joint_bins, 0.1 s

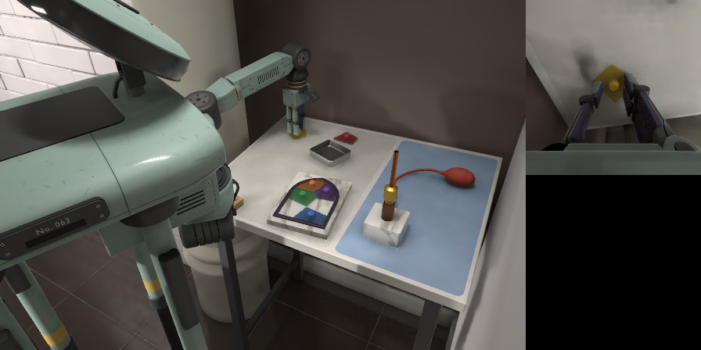R joints -69 100 85 66 83 99 78, 742 362 32, 0 0 -100, -97 -24 0, 34. Torso joints 594. Base. Camera 11 -615 698, 42 70 -58, 83 -55 -7

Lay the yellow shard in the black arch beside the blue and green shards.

128 128 128 128 128 128 128 72 128 128 128 128
